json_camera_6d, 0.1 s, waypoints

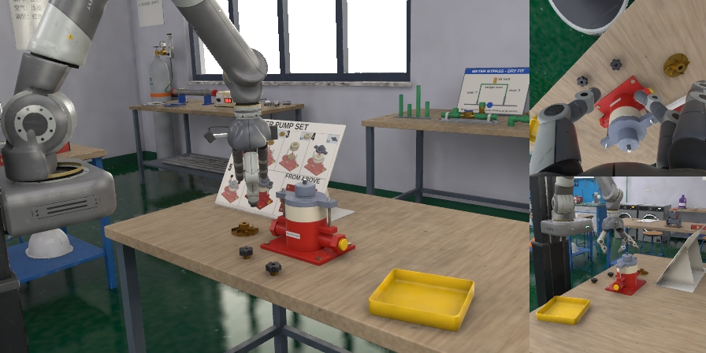R -28 35 1270, 6 97 23, -4 -23 97, 58, tips 0 -41 176, 30 122 160, 0 40 178, -30 123 158. Base. Camera 484, -5 -97 -23
{"arm": {"position": [-0.028, 0.035, 1.270], "rotation": [-0.997, 0.066, -0.026, -0.041, -0.231, 0.972], "gripper": 0.058, "thumb": [0.000, -0.041, 0.176], "index": [0.030, 0.122, 0.160], "middle": [0.000, 0.040, 0.178], "ring": [-0.030, 0.123, 0.158]}, "base": [0.000, 0.000, 0.000]}

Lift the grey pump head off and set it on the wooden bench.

{"arm": {"position": [0.008, -0.003, 1.273], "rotation": [-0.976, -0.001, 0.216, 0.211, -0.231, 0.950], "gripper": 0.058, "thumb": [0.000, -0.042, 0.176], "index": [0.030, 0.126, 0.156], "middle": [0.000, 0.040, 0.178], "ring": [-0.030, 0.124, 0.158]}, "base": [0.000, 0.000, 0.000]}
